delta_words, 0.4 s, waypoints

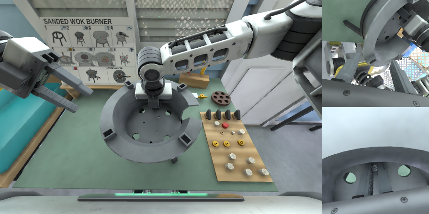R -22 343 269, 0 98 18, 100 0 -1, 10. L -198 193 173, 65 74 -16, 76 -61 22, 58. Base. Head 0 52. Camera 497, 0 79 62, 100 0 0

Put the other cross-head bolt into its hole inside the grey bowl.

R left 1 up 4 open 10 L right 0 B500500500 E501499
